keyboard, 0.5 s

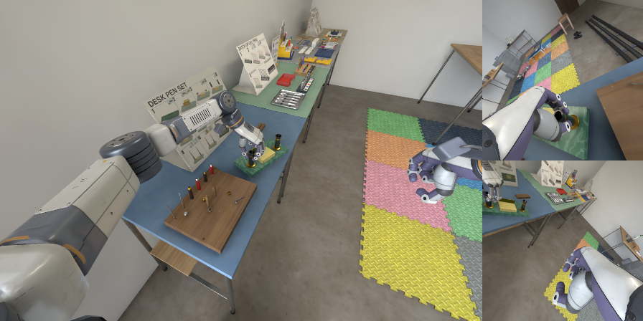R 380 339 267, 0 100 0, 20 0 98, 11, tips 18 28 107, 18 66 108, 6 43 74, -10 40 66, -21 39 59. L 37 499 548, 0 100 0, -98 0 20, 13, tips 17 -34 124, 24 -59 124, 6 -64 125, -10 -42 56, -22 -41 51. Head 12 44. Camera 1352, 0 69 72, 100 0 0

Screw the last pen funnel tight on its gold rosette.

L> a1 f1 s1 e6 x13 thumb -2 -1 -1
